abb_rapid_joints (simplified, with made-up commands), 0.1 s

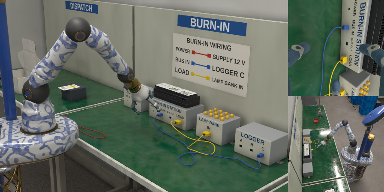R joints 42 34 49 121 -28 1 25, 582 84 936, 55 37 -75, 83 -16 53, 102, tips 0 -63 147, 49 28 147, -50 29 147. Torso joints 521. Base. Camera 52 -1680 1572, 26 92 -30, 96 -27 0
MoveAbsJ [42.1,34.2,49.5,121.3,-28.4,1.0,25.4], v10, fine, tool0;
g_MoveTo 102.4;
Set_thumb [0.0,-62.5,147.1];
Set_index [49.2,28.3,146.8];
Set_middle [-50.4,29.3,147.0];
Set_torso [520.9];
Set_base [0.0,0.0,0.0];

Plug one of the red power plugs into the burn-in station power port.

MoveAbsJ [39.6,33.4,53.3,119.4,-30.5,14.9,22.1], v300, fine, tool0;
g_MoveTo 84.3;
Set_thumb [0.0,-54.5,147.1];
Set_index [39.2,22.3,146.8];
Set_middle [-40.4,23.3,147.0];
